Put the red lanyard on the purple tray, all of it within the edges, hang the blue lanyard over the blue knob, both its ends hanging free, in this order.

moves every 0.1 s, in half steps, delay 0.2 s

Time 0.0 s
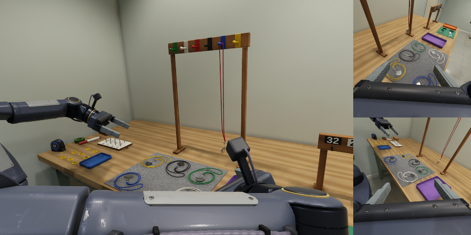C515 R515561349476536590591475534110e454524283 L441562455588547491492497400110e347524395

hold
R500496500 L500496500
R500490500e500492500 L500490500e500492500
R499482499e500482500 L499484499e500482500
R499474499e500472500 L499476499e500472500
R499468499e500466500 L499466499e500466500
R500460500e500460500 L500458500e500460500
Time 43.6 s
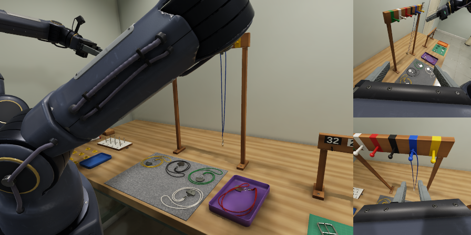C515 R532490437528561574594500465028e508480319 L431486471588547491492497400110e337449411

R472488463
R483492480
R494496491
hold
hold
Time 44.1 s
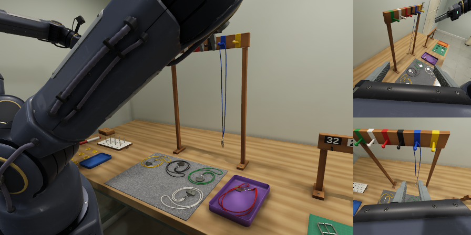C515 R526487428528561574594500465028e504477311 L431486471588547492492497400110e337449411

hold
hold
hold
hold
hold
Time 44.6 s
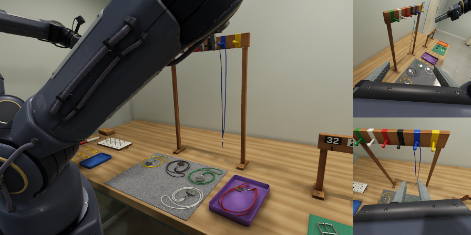C515 R526487428528561574594500465028e504477311 L431486471588547492492497400110e337449411

hold
hold
hold
hold
hold
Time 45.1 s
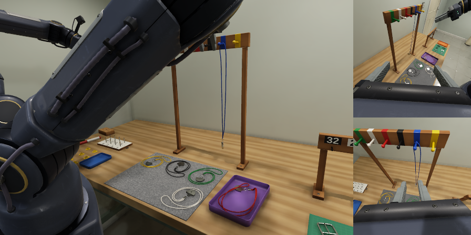C515 R526487428528561574594500465028e504477311 L431486471588547492492497400110e337449411

hold
hold
hold
hold
hold
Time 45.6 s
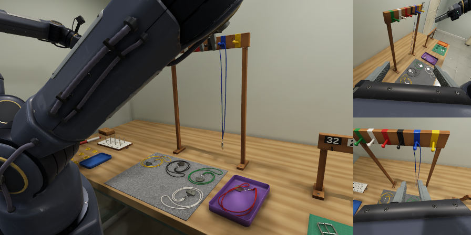C515 R526487428528561574594500465028e504477311 L431486471588547492492497400110e337449411

hold
hold
hold
hold
hold
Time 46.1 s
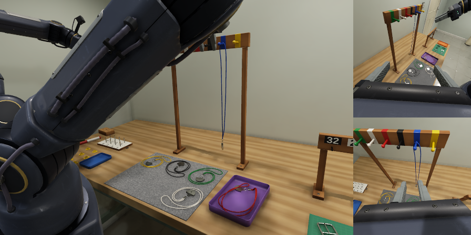C515 R526487428528561574594500465028e504477311 L431486471588547492492497400110e337449411

hold
hold
hold
hold
hold
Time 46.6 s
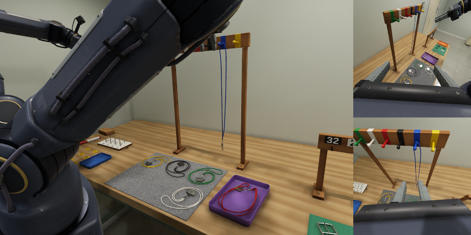C515 R526487428528561574594500465028e504477311 L431486471588547492492497400110e337449411

done
